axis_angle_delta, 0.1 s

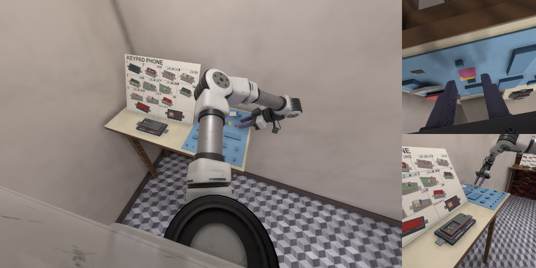R 772 -54 33, 11 72 -69, -99 12 -3, 33. Camera 244 20 531, 62 17 -77, 27 -96 0

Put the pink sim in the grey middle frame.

position: 0.1 0.3 -0.2; rotation: -0.29 0.67 0.69 0.4
